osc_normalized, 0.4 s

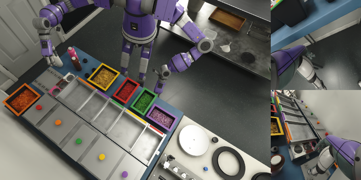R 430 -412 1032, 2 0 -100, 93 37 2, 63, tips 15 8 125, 23 86 126, 6 86 125, -10 40 66. L 273 279 750, -25 0 -97, -97 1 25, 96, tips 15 12 123, 21 -106 124, 4 -106 125, -13 -107 122. Base. Camera 882 268 1894, -43 -12 -89, -32 95 3

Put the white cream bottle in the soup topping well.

[-0.315, -0.403, -0.071, -0.002, 0.014, -0.158, -0.31, 0.000, 0.000, 0.000, 0.000, 0.000, 0.000, 0.000, 0.000, 0.000, 0.000, 0.000, 0.000, 0.000, 0.000, 0.000, 0.000, 0.000, 0.000, -1.00, 0.000, 0.000, 0.000, 0.000, 0.000, 0.000, 0.000, 0.000, 0.000, 0.000, 0.000, 0.000, 0.000, 0.000, 0.000]
